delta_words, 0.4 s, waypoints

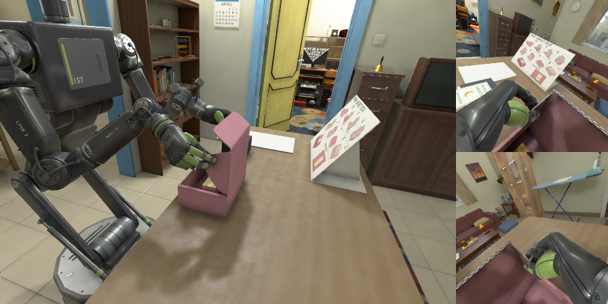R -33 291 518, 82 57 9, 11 0 -99, 0, tips 18 39 124, 25 55 126, 6 52 125, -10 43 56, -22 42 51. L 40 293 723, 58 57 -58, -71 1 -70, 0, tips 17 -39 124, 23 -55 126, 9 -53 125, -10 -43 56, -22 -42 51. Base. Camera 1240, 2 45 89, 100 -5 0

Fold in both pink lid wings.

R left 24 down 21 away 13 tipnear 2 ccw 3 tipright 5t498520492i496487495m500494497r500500500l501499501 L left 31 down 21 away 2 tipnear 2 cw 1 tipright 5 close 1t498482493i499509497m496513493r500500500l500500500 B500500500
